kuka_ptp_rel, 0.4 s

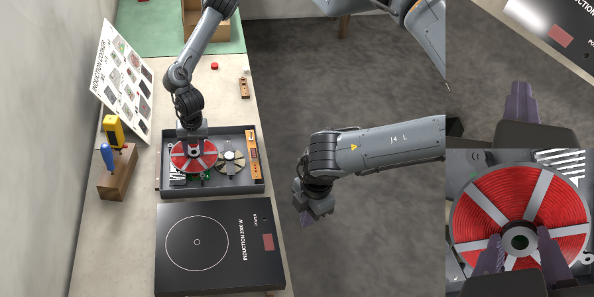R joints 28 10 -61 61 -56 -53 31, 385 -48 855, -1 0 -100, 97 -24 -1, 39. L joints -21 80 -22 122 -55 -31 122, 220 400 1014, 0 0 -100, 17 -99 0, 0. Torso joints 680. Base. Camera 595 902 1900, -21 -65 -73, -95 31 0

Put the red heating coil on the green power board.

R: PTP_REL {A1 0.23, A2 -0.30, A3 -0.71, A4 -1.66, A5 1.67, A6 1.04, A7 -1.40}
R: GRIP(29.5)
